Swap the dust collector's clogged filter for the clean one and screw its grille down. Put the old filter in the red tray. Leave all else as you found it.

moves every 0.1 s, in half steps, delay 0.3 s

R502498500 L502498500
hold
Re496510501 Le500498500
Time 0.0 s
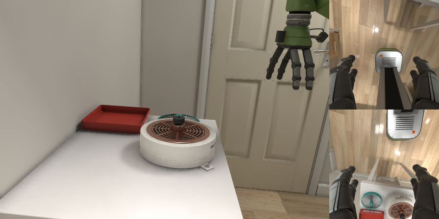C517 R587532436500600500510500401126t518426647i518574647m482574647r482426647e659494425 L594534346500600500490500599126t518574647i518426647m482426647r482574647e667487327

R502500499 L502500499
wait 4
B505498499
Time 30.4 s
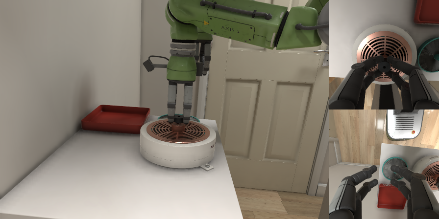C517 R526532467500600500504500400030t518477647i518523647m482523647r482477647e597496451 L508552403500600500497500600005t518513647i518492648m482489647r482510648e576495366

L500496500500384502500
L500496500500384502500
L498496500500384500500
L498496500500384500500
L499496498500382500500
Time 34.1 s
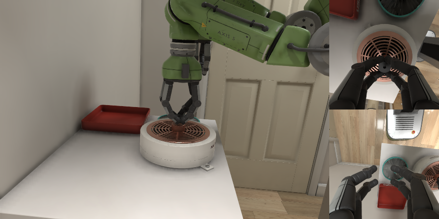C517 R526532467500600500504500400030t518477647i518523647m482523647r482477647e597496451 L508552403500600499599500513000t519509645i518493646m482493645r482509646e575506367

L502500499500602500500t500502500i500496500m500496500r500504500
L500500498500614500500t500499500
L499500498500616500500i500501500m500501500r500498500
L497500495500616500500
L493498496500618500500r500499500
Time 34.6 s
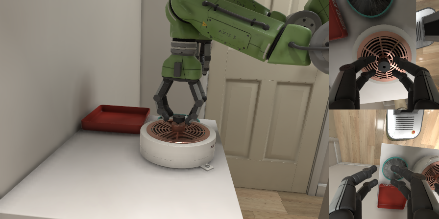C517 R526532467500600500504500400030t518477647i518523647m482523647r482477647e597496451 L509552403500600500592500461038t518527646i518473646m482473646r482528647e575505367

L492500498500618500500
L491498504500618500500
L492498508500616500500
L495498513500616500500
L498500516500616500500
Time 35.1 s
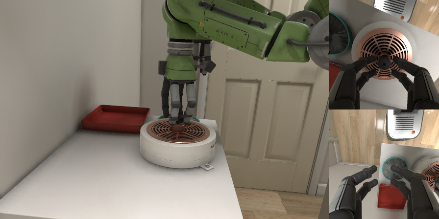C517 R526532467500600500504500400030t518477647i518523647m482523647r482477647e597496451 L507552403500600500514500401037t518526646i518473646m482474646r482526647e574503367

L504498515500616500500
L512498511500616500500
L517498508502616500500
L517498504502616500500
L518500500500618500500
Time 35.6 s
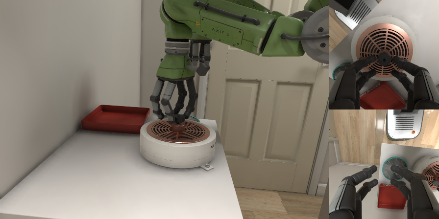C517 R526532467500600500504500400030t518477647i518523647m482523647r482477647e597496451 L506552406501600499423500437037t518526646i518474646m482474646r482526647e572500369

L519500496500618500500
L518498494502616500500
L519498490502616500500
L515498487500616500500
L514500485500616500500
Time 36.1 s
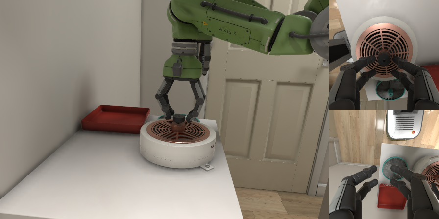C517 R526532467500600500504500400030t518477647i518523647m482523647r482477647e597496451 L510552407500600500406501534037t518526646i518474646m482474646r482526647e575499368

L508500483500616500500
L507500481500616500500
L502498482500616500500
L500498482500616500500
L496498483502618500500
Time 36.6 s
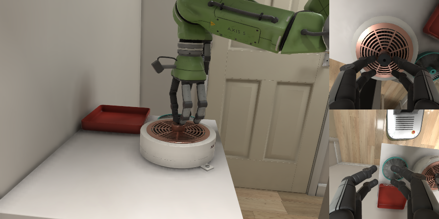C517 R526532467500600500504500400030t518477647i518523647m482523647r482477647e597496451 L513552404500600500480500598037t518526646i518474646m482474646r482526647e579497366

L492498484502618500500
L493500488500592500500
L495498495500548500500
L500498498
hold
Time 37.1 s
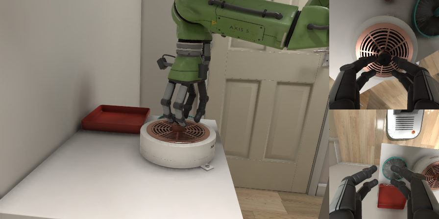C517 R526532467500600500504500400030t518477647i518523647m482523647r482477647e597496451 L512552400500600500573500568037t518526646i518474646m482474646r482526647e580494364

hold
L502500499500498502500t500495500i500505500m500505500r500494500
L502502499500496502500t500489500i500510500m500510500r500489500
L502502499500494500500t500497499i500504499m500504499r500496499
L502500499500494500500t500494498i500509497m500509497r500491497
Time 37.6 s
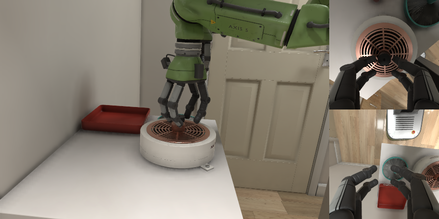C517 R526532467500600500504500400030t518477647i518523647m482523647r482477647e597496451 L511552399500600500581500559036t518526646i518474646m482474646r482526647e579494364

L500500498500494500500t500489495i500515494m500514494r500486494
L502500500500486500500t500487495i500518493m500516494r500484493
L507498506500450500500t500486495i500518494m500512496r500487495
L510498511500412500500r500494498
L509498514500390500500
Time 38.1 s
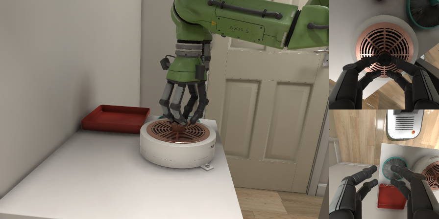C517 R526532467500600500504500400030t518477647i518523647m482523647r482477647e597496451 L511553399500600500578500563024t518521646i518480645m482489642r482510643e580494364

L506498516500384500500
L502498517500382500500
L498498516500382500500
L494498515500384500500
L492498515500384502500
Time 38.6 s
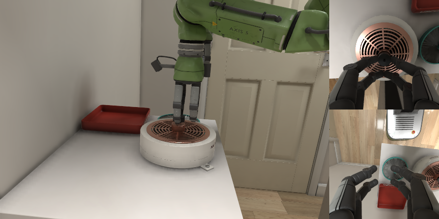C517 R526532467500600500504500400030t518477647i518523647m482523647r482477647e597496451 L513552403500600500507500600024t518520646i518480646m482493641r482506641e580496365

L489498512500384502500
L486498509500384500500
L485498504500384500500
L483498502500382500500
L484498498500382500500i500519493
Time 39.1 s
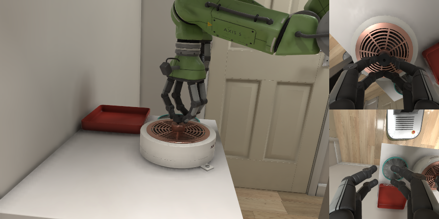C517 R526532467500600500504500400030t518477647i518523647m482523647r482477647e597496451 L511552407500600500419500558024t518520646i518480646m482493641r482506641e577499367

L485498494500384500500
L486498490500384502500
L486500488500384500500
L489500485500384500500
L492498484500384500500
